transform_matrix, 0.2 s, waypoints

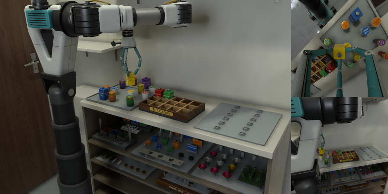R 444 -58 173, 0 0 -100, 96 28 0, 43, tips 0 -30 199, 25 14 199, -21 13 199. Base. Camera -754 -974 604, 77 53 -36, 55 -83 -4
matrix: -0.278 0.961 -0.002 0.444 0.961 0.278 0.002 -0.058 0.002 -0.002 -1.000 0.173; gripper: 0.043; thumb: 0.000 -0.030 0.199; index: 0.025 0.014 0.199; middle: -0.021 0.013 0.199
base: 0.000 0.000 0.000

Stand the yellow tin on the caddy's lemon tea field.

matrix: -0.090 0.996 -0.006 0.454 0.996 0.089 -0.005 -0.098 -0.004 -0.006 -1.000 0.173; gripper: 0.028; thumb: 0.000 -0.022 0.198; index: 0.015 0.006 0.196; middle: -0.015 0.010 0.197
